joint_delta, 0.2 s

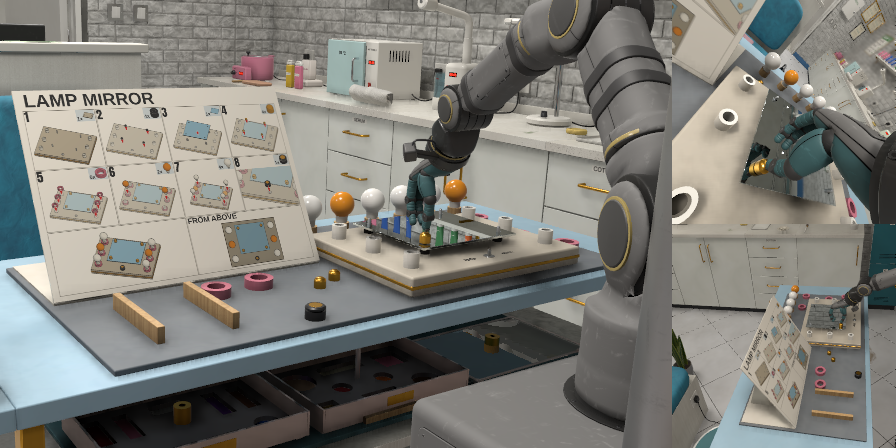R joints 28 39 11 81 -14 24 8, 611 -185 928, 0 0 -100, 95 -32 0, 24, tips 13 21 104, 20 57 105, 5 57 105. Torso joints 538. Base. Camera -365 647 1234, 80 -55 -24, -56 -83 4

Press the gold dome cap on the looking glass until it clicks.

R497507497502498491502501t500500500i500500500m500501500 B500500500
